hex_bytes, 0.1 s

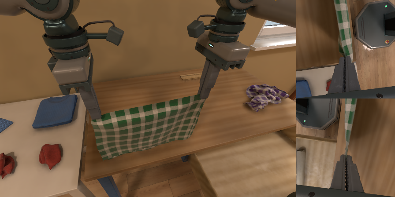R 172 272 332, 0 100 -1, -25 1 97, 3. L -140 272 249, 0 100 0, 25 -1 -97, 2. Base. Head -14 41. Camera 1386, 0 66 75, 100 0 0

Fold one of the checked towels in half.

80285684881C7FF7FFF6D7FD7A88467E57FC800FFF800800800800800
